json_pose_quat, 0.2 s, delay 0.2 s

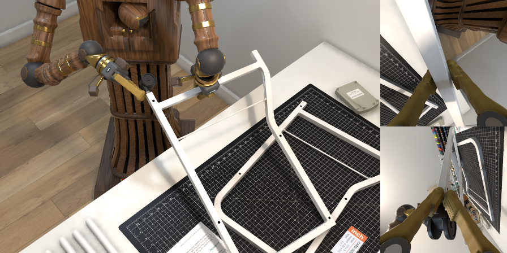R 445 82 1005, 60 77 -20, -57 24 -79, 2. L 392 251 976, -40 -11 -91, -76 -52 39, 10. Camera 1299 252 1878, -65 -2 -76, -5 100 1
{"right": {"position": [0.445, 0.082, 1.005], "rotation": [0.633, -0.616, 0.469, -0.008], "gripper": 0.002}, "left": {"position": [0.392, 0.251, 0.976], "rotation": [0.145, 0.859, -0.467, -0.152], "gripper": 0.010}}

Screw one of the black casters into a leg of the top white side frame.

{"right": {"position": [0.442, 0.084, 1.005], "rotation": [0.649, -0.556, 0.518, 0.030], "gripper": 0.007}, "left": {"position": [0.393, 0.249, 0.977], "rotation": [0.146, 0.859, -0.466, -0.151], "gripper": 0.000}}
